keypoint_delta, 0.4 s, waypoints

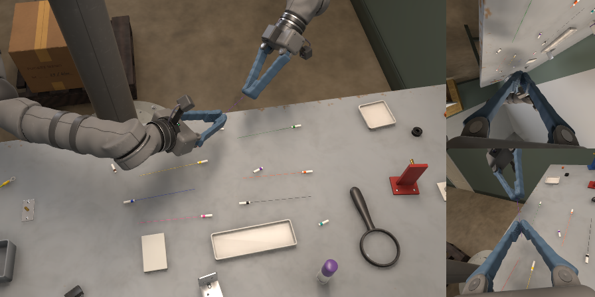R -10 821 578, 66 48 58, 66 0 -75, 0. L 65 803 642, -52 50 -69, 47 -51 -72, 0. Camera 926, 0 85 52, 100 0 0

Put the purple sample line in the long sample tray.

R500500500 L500500500506494491494506509
